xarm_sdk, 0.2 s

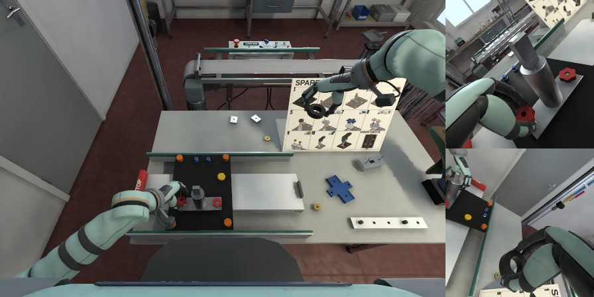R 459 -252 341, 0 0 -100, 50 87 0, 38, tips 13 13 104, 18 63 105, 3 64 105. L 291 129 114, -5 -21 -98, -97 25 0, 24, tips 13 -21 105, 20 -57 106, 5 -58 105. Base. Head 0 54. Camera 74 -2 717, 57 0 -82, 0 -100 0
right.set_servo_cartesian([459.0, -251.8, 341.0, -180.0, 0.0, 150.2])
right.set_gripper_position(403)
right.move_thumb(12.8, 12.9, 104.4)
right.move_index(18.0, 63.3, 105.3)
right.move_middle(3.4, 64.2, 105.0)
left.set_servo_cartesian([291.4, 129.1, 114.0, 180.0, -12.3, -104.7])
left.set_gripper_position(257)
left.move_thumb(12.8, -20.7, 104.7)
left.move_index(19.9, -57.3, 105.5)
left.move_middle(5.1, -58.1, 105.2)
base.move(0.0, 0.0, 0.0)
head.move(0.1, 54.3)

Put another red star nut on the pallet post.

right.set_servo_cartesian([458.8, -250.9, 341.8, -180.0, 0.0, 150.2])
right.set_gripper_position(248)
right.move_thumb(14.1, 29.9, 101.4)
right.move_index(16.8, 52.8, 103.3)
right.move_middle(4.5, 57.7, 103.3)
left.set_servo_cartesian([292.0, 129.5, 114.3, 180.0, -12.3, -104.8])
left.set_gripper_position(101)
left.move_thumb(13.7, -34.8, 101.4)
left.move_index(18.9, -50.1, 103.8)
left.move_middle(5.0, -51.5, 103.2)
base.move(0.0, -0.1, 0.0)
